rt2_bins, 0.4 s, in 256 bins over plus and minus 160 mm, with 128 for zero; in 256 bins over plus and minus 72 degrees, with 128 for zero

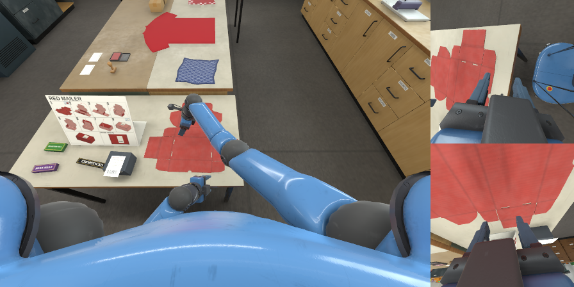R 601 186 931, 1 41 -91, -100 3 0, 60. L 293 36 930, 44 -34 -83, -88 0 -47, 52. Base. Head 0 60. Camera 97 0 1640, 50 0 -87, 0 -100 0

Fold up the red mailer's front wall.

0 128 128 97 128 128 128 92 128 128 97 128 128 128 114 128 128 128 128 128
